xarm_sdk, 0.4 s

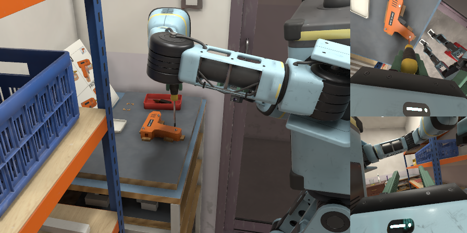R 276 34 1120, 10 90 42, 99 -11 1, 52. L 458 36 1089, -2 2 -100, -91 -42 1, 29. Base. Camera 15 989 1571, 36 -79 -49, -91 -42 0
right.set_servo_cartesian([275.5, 34.1, 1119.6, 1.7, -65.3, -98.1])
right.set_gripper_position(404)
left.set_servo_cartesian([457.7, 35.8, 1088.6, 179.7, 1.6, -65.4])
left.set_gripper_position(226)
base.move(0.0, 0.0, 0.0)

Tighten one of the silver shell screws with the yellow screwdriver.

right.set_servo_cartesian([275.6, 34.1, 1119.3, 1.6, -65.3, -98.0])
left.set_servo_cartesian([453.7, 33.4, 1092.1, 179.8, 1.2, -12.9])
left.set_gripper_position(1)
base.move(0.1, 0.2, 0.0)
